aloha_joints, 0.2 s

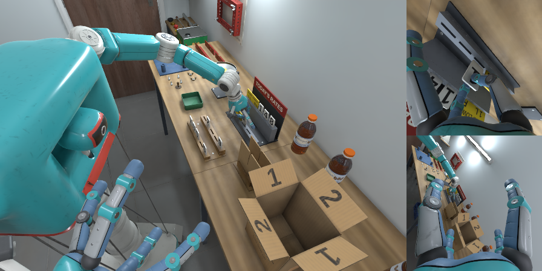R joints 21 46 30 130 -66 72 -106, 349 -258 521, 37 93 -7, 93 -37 2, 126, tips 0 -73 123, 72 0 123, 0 72 123, -72 0 123. L joints 49 56 -61 77 -123 58 -121, 578 399 86, 39 7 -92, -85 -37 -38, 0, tips 0 1 121, 96 0 108, 0 -12 125, -96 0 108. Torso joints 592. Base. Camera 425 -378 779, -3 69 -73, 100 3 -1
[0.849, 0.972, -1.056, 1.351, -2.146, 1.018, -2.110, 0.00, 0.000, 0.001, 0.121, 0.096, 0.000, 0.108, 0.000, -0.012, 0.125, -0.096, 0.000, 0.108, 0.365, 0.803, 0.519, 2.268, -1.151, 1.264, -1.846, 1.00, 0.000, -0.073, 0.123, 0.072, 0.000, 0.123, 0.000, 0.072, 0.123, -0.072, 0.000, 0.123, 0.592, 0.000, 0.000, 0.000]

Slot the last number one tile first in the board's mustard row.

[0.848, 0.971, -1.057, 1.352, -2.150, 1.017, -2.105, 0.00, 0.000, -0.002, 0.119, 0.098, 0.000, 0.105, 0.000, -0.003, 0.121, -0.098, 0.000, 0.105, 0.365, 0.802, 0.519, 2.268, -1.151, 1.264, -1.846, 1.00, 0.000, -0.073, 0.123, 0.072, 0.000, 0.123, 0.000, 0.072, 0.123, -0.072, 0.000, 0.123, 0.592, 0.000, 0.000, 0.000]
